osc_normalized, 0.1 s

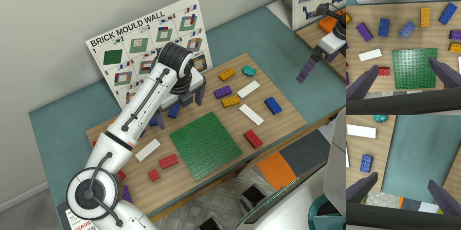R 359 -441 149, 0 0 -100, 0 -100 0, 128. L 478 36 178, 0 0 -100, 0 -100 0, 128. Base. Camera 206 196 834, 39 -19 -90, -56 -83 -6

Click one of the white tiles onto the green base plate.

[0.017, 0.128, -0.017, 0.002, -0.001, 0.021, -0.37, 0.000, 0.000, 0.000, 0.000, 0.000, 0.000, -1.00, 0.000, 0.000, 0.000]
